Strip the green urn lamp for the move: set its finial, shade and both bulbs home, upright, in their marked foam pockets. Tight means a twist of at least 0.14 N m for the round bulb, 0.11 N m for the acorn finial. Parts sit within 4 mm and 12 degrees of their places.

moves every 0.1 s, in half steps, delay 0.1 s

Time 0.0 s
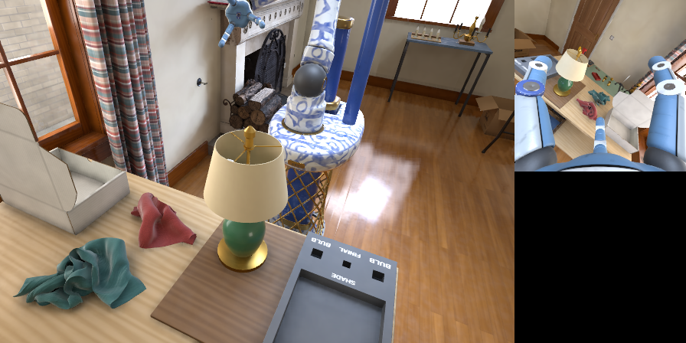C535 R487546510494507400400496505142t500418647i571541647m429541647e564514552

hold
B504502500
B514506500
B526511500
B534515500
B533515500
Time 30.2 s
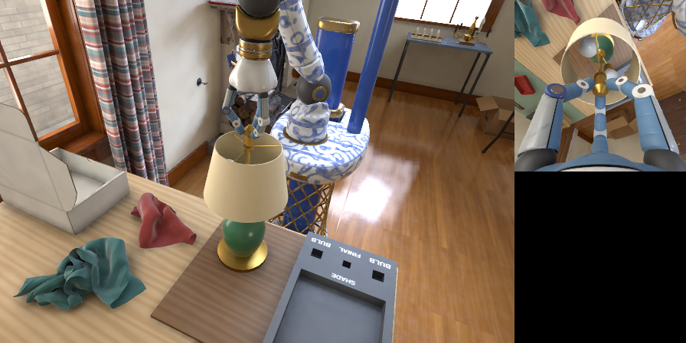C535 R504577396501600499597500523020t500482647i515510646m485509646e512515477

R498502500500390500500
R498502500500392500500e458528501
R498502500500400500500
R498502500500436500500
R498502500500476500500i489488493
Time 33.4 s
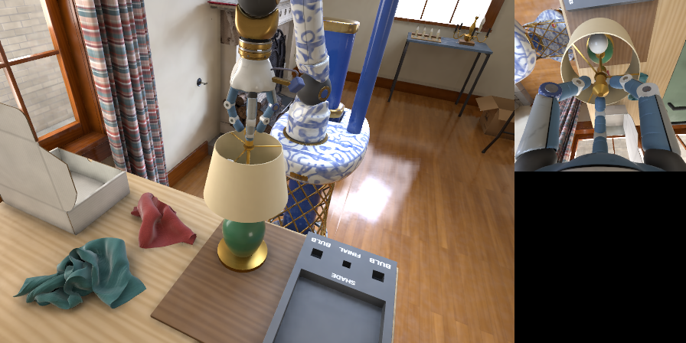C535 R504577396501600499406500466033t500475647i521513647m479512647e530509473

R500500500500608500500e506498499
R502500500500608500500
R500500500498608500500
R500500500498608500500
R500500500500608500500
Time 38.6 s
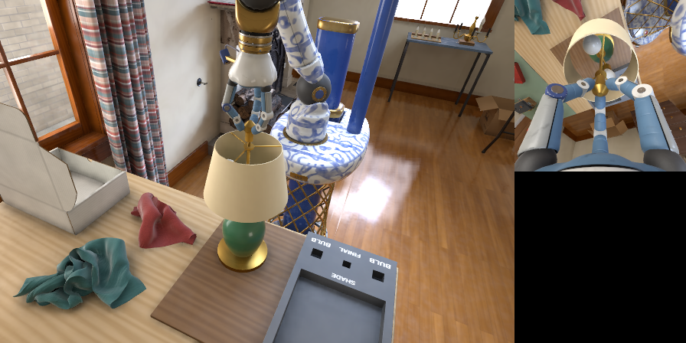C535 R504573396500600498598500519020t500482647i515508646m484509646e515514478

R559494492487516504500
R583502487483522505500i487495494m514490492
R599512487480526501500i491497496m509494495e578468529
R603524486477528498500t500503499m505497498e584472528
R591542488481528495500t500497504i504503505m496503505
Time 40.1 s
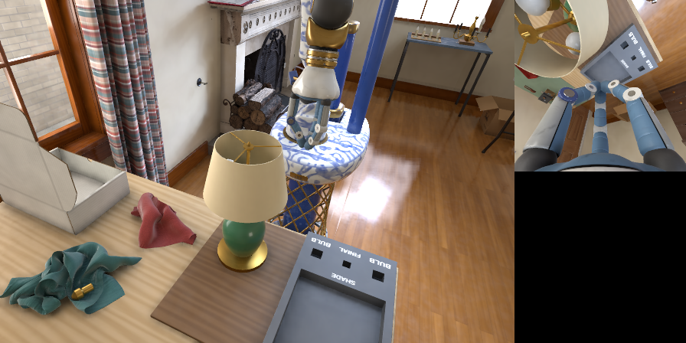C535 R534579391496598478599501489000t500493648i507504647m494504648e539505485

R498492498500502500500t500505498i495497497m506496497
R491478497498506500500t500495499i503502499m497501499
R476470492494516499500t500481501i515508500m485508500
R452472482487534498500t500480500i519511500m481511499
R426478472481548495500t500482499i517509500m483510500
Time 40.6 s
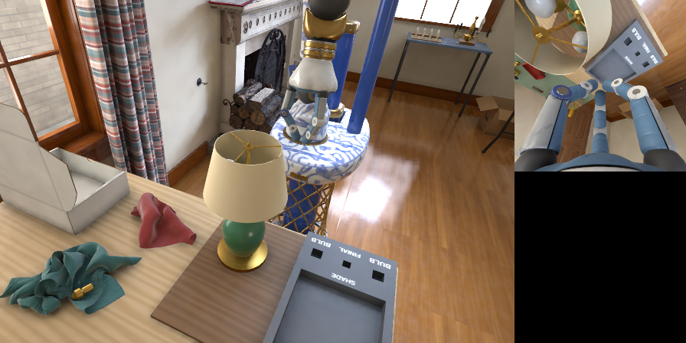C535 R528574389494596474597500476025t500478648i517510647m483510647e540504485

R409484465473556495500
R400488465469560495500i504502500
R398492463464562494500
R398498463462560492500
R396502465460560493500
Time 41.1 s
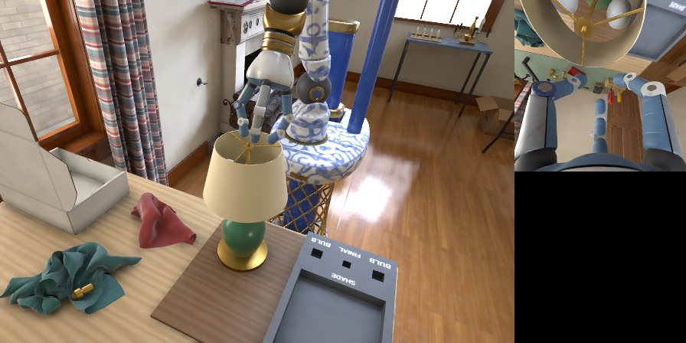C535 R499571378479586453566477429046t500469646i527515647m473516647e535505485

R397506467460558493500
R397512467463556488500
R395520470467556484500
R396526472470556481500
R400534475474554478500
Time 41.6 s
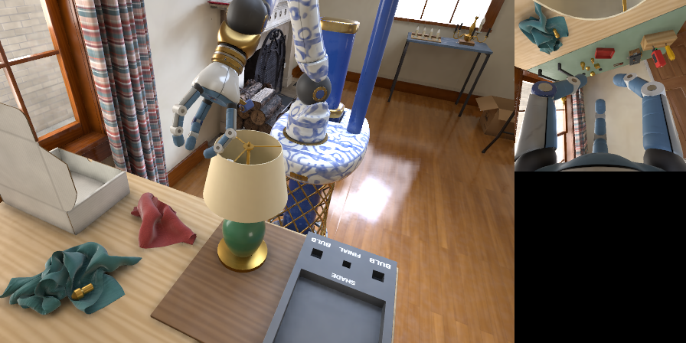C535 R473575370465575444523449417046t500469646i527515647m473516647e525509478

R400542477475552476500
R403552480477552474500
R410560485479552471500
R417570490479552471500
R422578495481552471500
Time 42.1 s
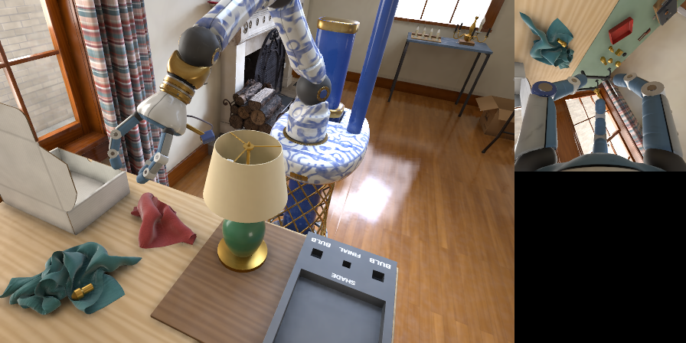C535 R448589365459575448470435430046t500469646i527515647m473516647e512519466

R431586498480552469500
R437592499478552467500
R441596502476552468500
R446598503476552470500
R452600502476552470500
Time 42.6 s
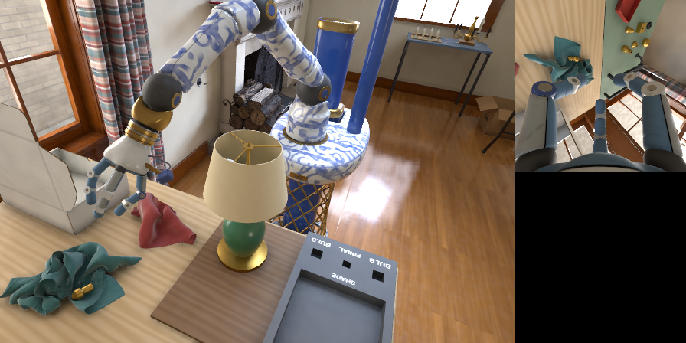C535 R431614365459578453425442469046t500469646i527515647m473516647e501533455

R456602502474552468500
R458604501472552468500
R462602501470550471500
R469594499473542476500
R482578501483528485500
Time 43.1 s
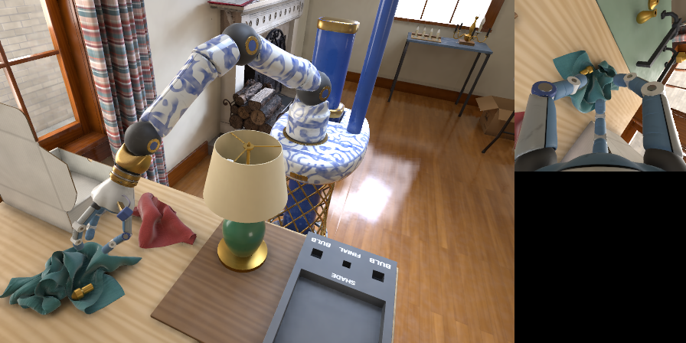C535 R419642366459578453409466522046t500469646i527515647m473516647e492551448

R492556501490516492500
R498526500
R500508500
hold
hold
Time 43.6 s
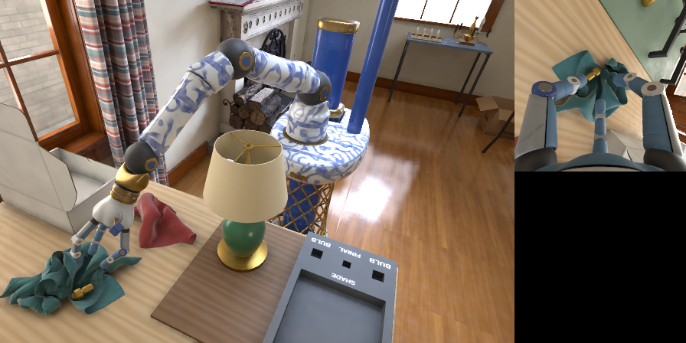C535 R419648366459578453409469527046t500469646i527515647m473516647e491556446

R486522490502502500500i498499499m502499499
R472546481t500504499i494497498m507496498e481568485
R467566473504504497500t500502500i499499500m501499500
R468570477503506495500t500503499i496498499m504498499
R478562479504504497500t500499501i502501501m498501501
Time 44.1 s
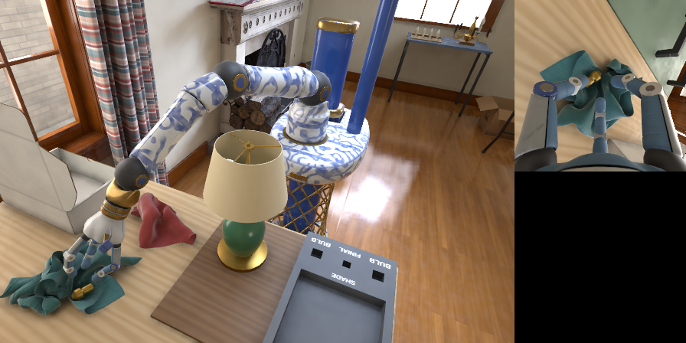C535 R412662361460581456409471530038t500472646i523513646m477513646e488574442

R485548484502502500500
R493526493500502500500t500499501
hold
hold
hold
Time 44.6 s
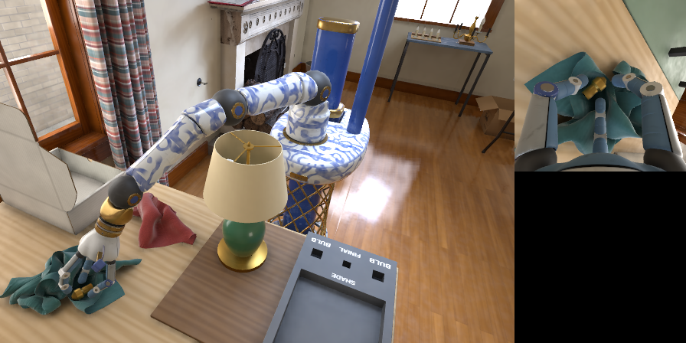C535 R410667359460581457409471530042t500471647i525514647m476514647e488585440

Rt500503500i498499500m502499500
R498504498t500504499i496498499m504497499
R496508499t500502500i498499500m502499500
R496510501t500503499i496498499m504498499
R496510501t500500501i500500501m499500500
R498512498
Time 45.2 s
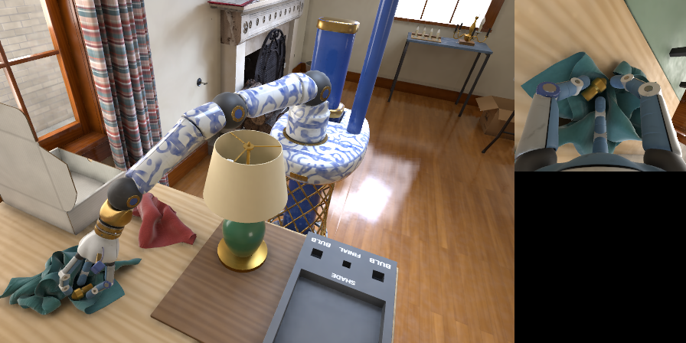C535 R409668359460581457409471530034t500475646i521512646m479512646e488588440

R499512496t500499500
R500506498m498501501
hold
hold
Rm499500500
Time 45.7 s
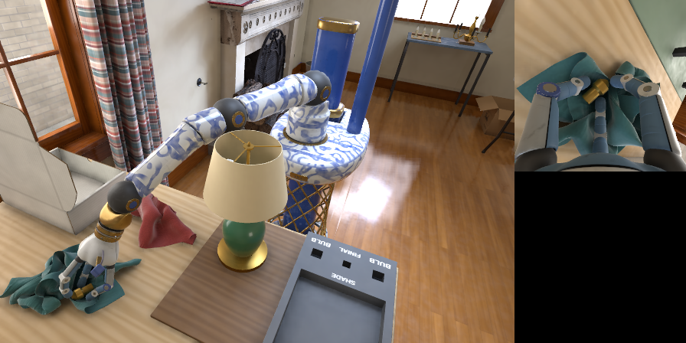C535 R409670359460581457409471530036t500474646i523513647m478514647e488591440

hold
Rm499499500
hold
Rt500501500i497498499m501498500
R498500500t500504500i495497499m504497500
hold
R498502500t500504500i496498500m504497500
Rt500504500i496498500m504497500
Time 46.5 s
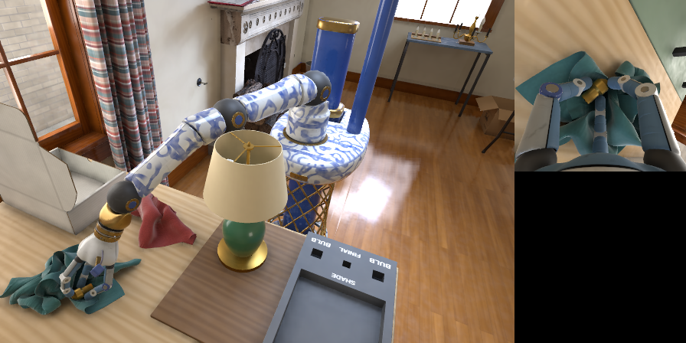C535 R409671359460581457409471530027t500478646i518510646m481511647e488592440

R500500500502498500500t500504500m504497500
Rt500504500i501500500m505497500
Rt500502499i497498498m504498498
Rt500507497i490494496m510494495
Rt500510496i486492494m513492493
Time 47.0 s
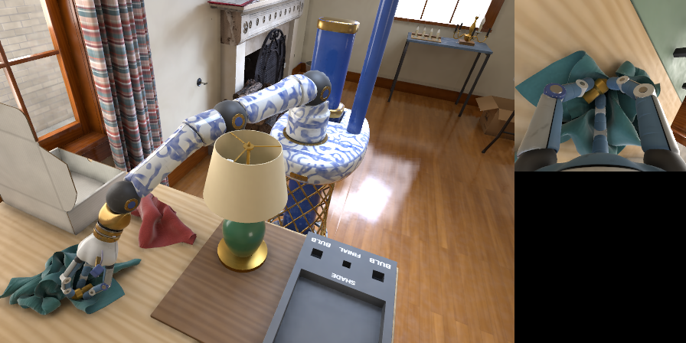C535 R409671359460581458409471529021t500481646i516509646m485509647e488593440

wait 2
Rt500509496
Rt500510496i487492493m513493493
R502494502i486492493m513492493
R502486502m514492493
R503476504t500511495
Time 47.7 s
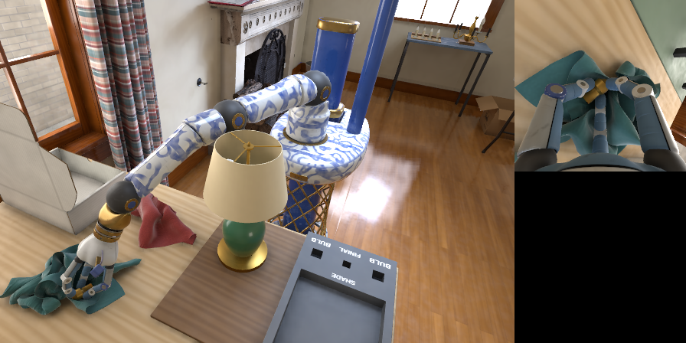C535 R409670359460581457409471529019t500482647i515509646m485508647e488590440

R503470506i486491492m515492492
R503460508i485491492
R505454507
R505468505
hold
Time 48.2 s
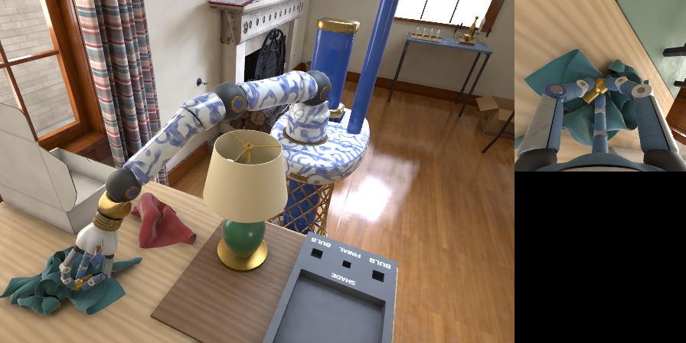C535 R410660361460581457409470529019t500482647i515509646m485508647e488578441

R500498500
Rt500513494i483490491m517491491
hold
hold
R500468502i483490490m517491490
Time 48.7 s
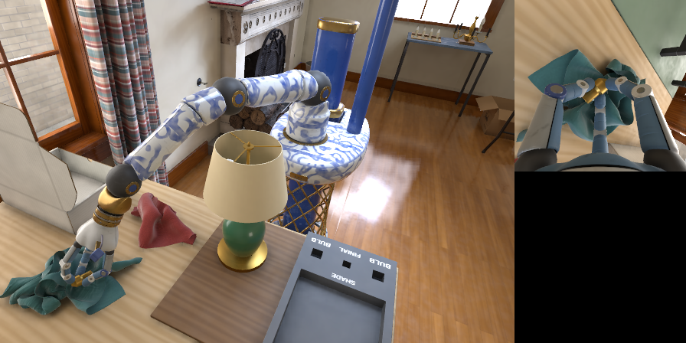C535 R410660361460581457409471529019t500482647i515509647m485508647e488578441

R503434504500500502500
R509406505505494503500
R513396502513486504500
R516392501522474508500
R524388500528464511500
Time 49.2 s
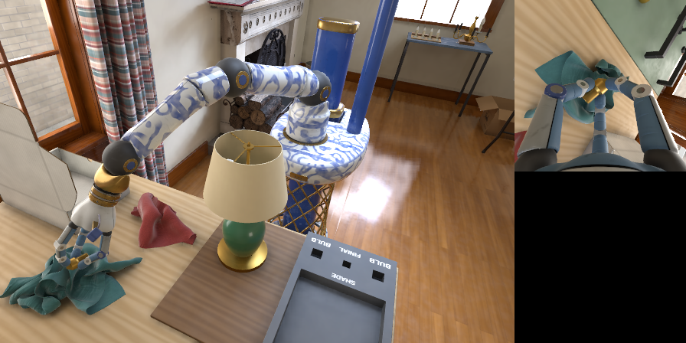C535 R413637361461583460408465517019t500482647i515509647m485508647e491561443

R530390499529460513500
R536394496527460514500
R543398492525458514500
R551402491521458515500e525446514
R559406492519456515500
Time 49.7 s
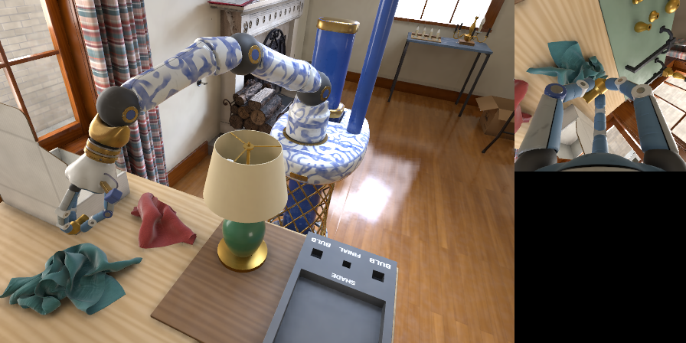C535 R423609360463586465416453473019t500482647i515509647m485508646e497547445

R565410491517456515500
R575420487515456514500
R581426486513456514500
R583432487509456515500
R589438486507456515500
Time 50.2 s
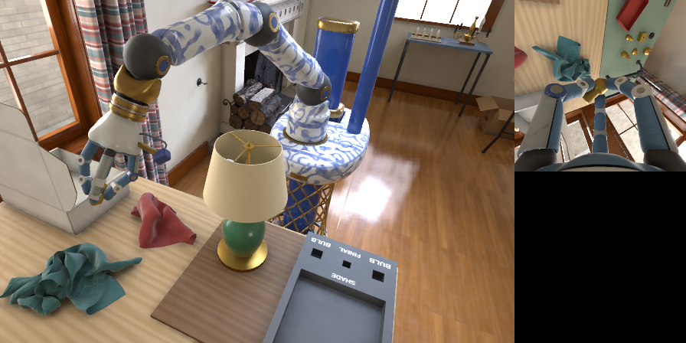C535 R441589357465585461439448440019t500482647i515509647m485508646e507531451

R593448488507456515500
R597456487507456515500
R601462488505456515500
R604468490505456515500
R604474492505456515500e528470530
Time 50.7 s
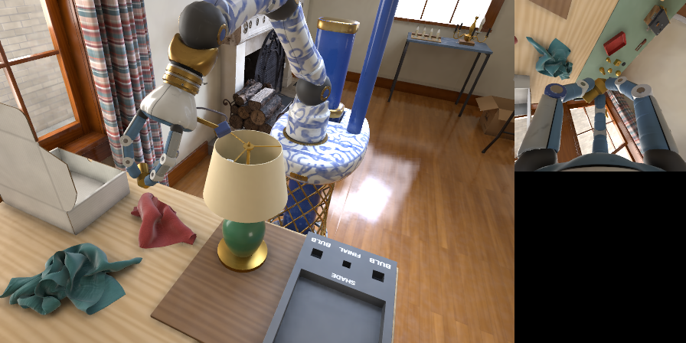C535 R468577353469582452477444420019t500482647i515509647m485508646e519518460

R606482491506456513500
R607490495506456513500
R609496497509456515500
R608502499509456515500
R608508501511456514500
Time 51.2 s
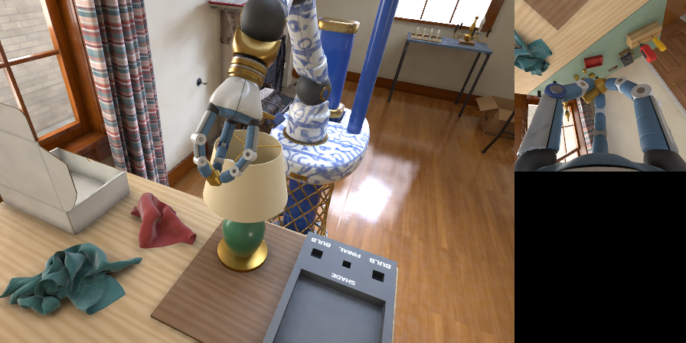C535 R500574352479581445524450417019t500482647i515509647m485508646e527512466

R607514506513456514500
R607518508516456511500
R603524510518456511500
R601530511520456511500
R600536515526454510500
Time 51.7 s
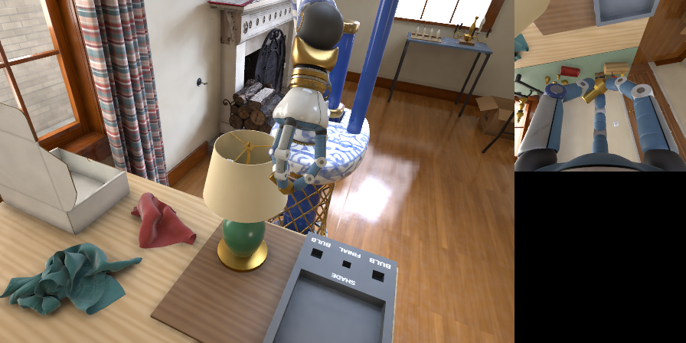C535 R526579354489586450558465427019t500482647i515509647m485508646e531511465

R598540517530454507500
R593546518534454506500e487526449
R591550521537452504500e485536438
R585556524539452501500e491544428
R582562526540452499500
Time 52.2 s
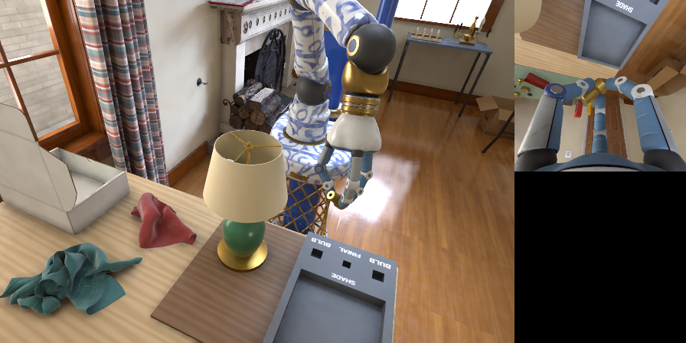C535 R552591360500597475587488453019t500482647i515509647m485508646e530519451

R576566527542452497500
R570568526543454492500
R564570527543456490500
R557574526545456488500
R549576526544458484500
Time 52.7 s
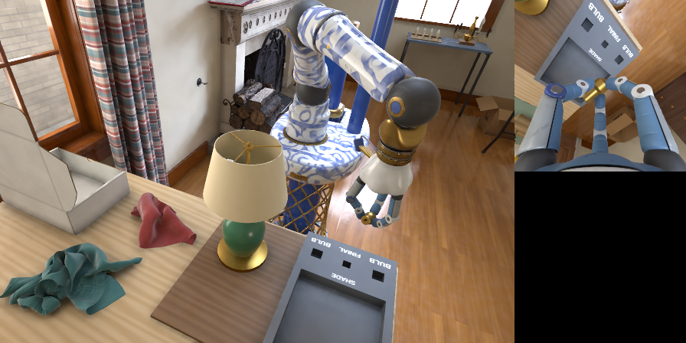C535 R572609369507598516599494492019t500482647i515509647m485508646e533538429

R543582525545460480500
R534584522545460476500
R527584518541466477500
R519578515527478483500
R512562510m516491491
